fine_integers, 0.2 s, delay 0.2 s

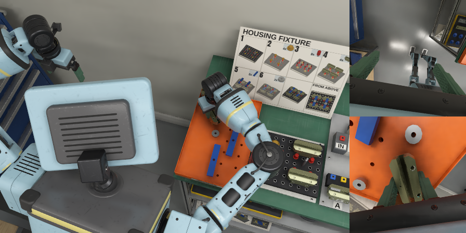R 575 -172 62, 0 0 -100, -70 72 0, 41. L 414 293 361, 0 0 -100, 0 -100 0, 110. Base. Camera -37 -343 1294, 40 22 -89, 35 -93 -8
57467,-17220,6229,11777,-29112,-29,4068,41395,29258,36119,-31416,-22,-3,11000,0,0,0

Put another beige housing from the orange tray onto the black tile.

57074,-19890,9805,13130,-28525,-26,72,41354,29272,36145,-31415,-20,-8,11000,7,15,-1
